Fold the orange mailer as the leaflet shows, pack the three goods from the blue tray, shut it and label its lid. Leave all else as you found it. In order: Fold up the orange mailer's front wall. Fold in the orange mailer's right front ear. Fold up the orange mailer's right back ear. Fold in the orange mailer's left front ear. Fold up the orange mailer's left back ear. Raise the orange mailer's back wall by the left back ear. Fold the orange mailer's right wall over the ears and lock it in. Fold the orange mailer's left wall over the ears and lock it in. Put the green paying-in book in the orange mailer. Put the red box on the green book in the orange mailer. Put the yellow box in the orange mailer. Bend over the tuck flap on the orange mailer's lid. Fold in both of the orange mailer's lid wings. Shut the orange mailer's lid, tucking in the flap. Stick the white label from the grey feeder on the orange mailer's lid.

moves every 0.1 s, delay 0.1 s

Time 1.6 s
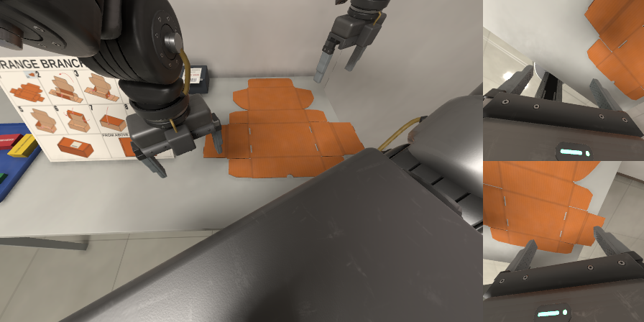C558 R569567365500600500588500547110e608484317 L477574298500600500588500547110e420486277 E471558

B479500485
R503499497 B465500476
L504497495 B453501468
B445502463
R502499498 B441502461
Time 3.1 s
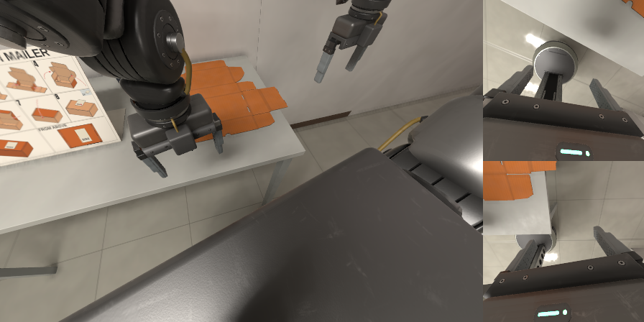C558 R569567365500600500588500547110e608484317 L478574299500600500588500547110e421486274 E471558

B539498442
R501501501 B543498434
B544498432
B543498435
R501500499 B540498439
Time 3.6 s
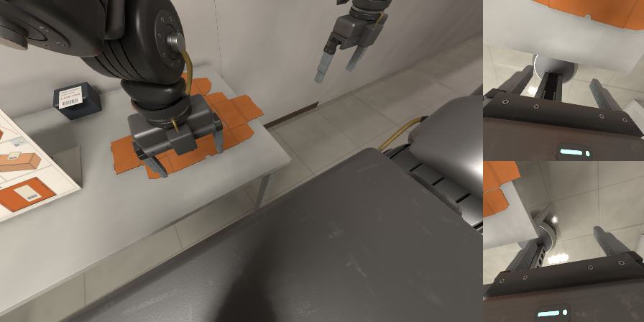C558 R570567365500600500588500547110e608484317 L478574298500600500588500547110e421486271 E471558

B532499450
B523499464
B513500479
R499498497
R498498498 L499499498
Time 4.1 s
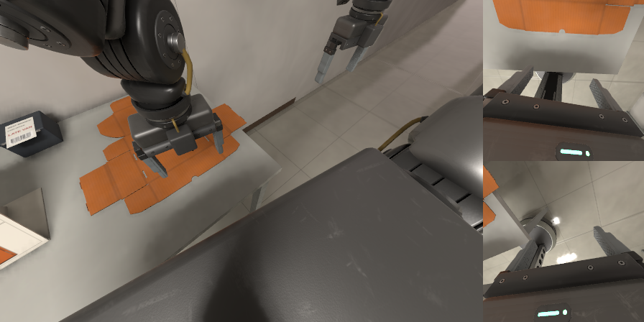C558 R570568365500600500588500547110e609485316 L478574298500600500588500547110e421486275 E471558

hold
hold
hold
hold
hold
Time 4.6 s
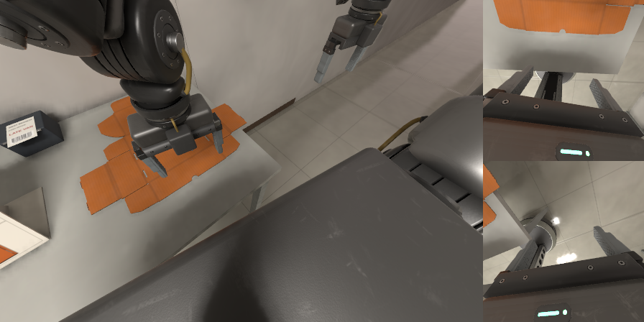C558 R569567365500600500588500547110e608484316 L478574298500600500588500547110e421486276 E471558

hold
R500498500 L500498500
R500495500e500495500 L500495500e500495500
R500491500e500491500 L500491500e500491500
R500487499e500486501 L500487499e500487501
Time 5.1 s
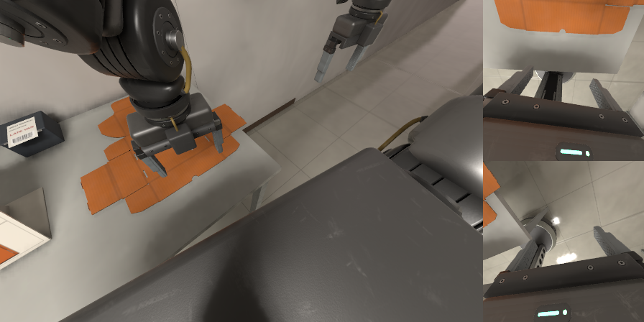C558 R569567365500600500588500547110e608485316 L478574298500600500588500547110e421486276 E471558

R500484499e500483501 L500484499e500484501
R500480500e500480500 L500480500e500480500
R500476500e499478499 L500477500e500477499
R500473500e499476498 L500473500e500475497
R499473500e499476499 L500474500e500476498
